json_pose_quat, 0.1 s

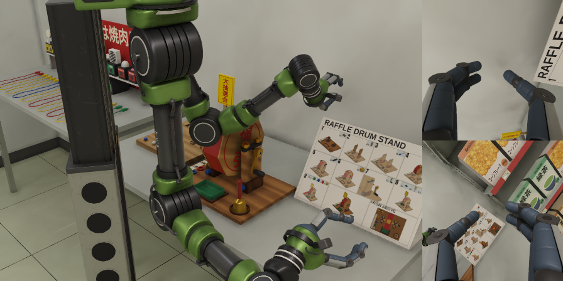R 434 -422 297, 97 25 -4, 14 -69 -71, 42, tips 0 -30 145, 12 29 147, -12 29 147. L 635 206 382, 75 62 -22, -22 -7 -97, 35, tips 0 27 145, 12 -26 147, -12 -26 147. Base. Camera 43 -1184 905, 12 90 -43, 99 -15 -3
{"right": {"position": [0.434, -0.422, 0.297], "rotation": [0.344, -0.696, 0.193, -0.600], "gripper": 0.042, "thumb": [0.000, -0.030, 0.145], "index": [0.012, 0.029, 0.147], "middle": [-0.012, 0.029, 0.147]}, "left": {"position": [0.635, 0.206, 0.382], "rotation": [0.577, -0.689, 0.365, -0.242], "gripper": 0.035, "thumb": [0.000, 0.027, 0.145], "index": [0.012, -0.026, 0.147], "middle": [-0.012, -0.026, 0.147]}, "base": [0.000, 0.000, 0.000]}

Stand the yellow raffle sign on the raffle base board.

{"right": {"position": [0.433, -0.421, 0.297], "middle": [-0.012, 0.030, 0.147]}, "left": {"position": [0.653, 0.271, 0.407], "rotation": [0.583, -0.761, 0.185, -0.219], "gripper": 0.031, "thumb": [0.000, 0.024, 0.144], "index": [0.012, -0.023, 0.146], "middle": [-0.012, -0.023, 0.146]}}
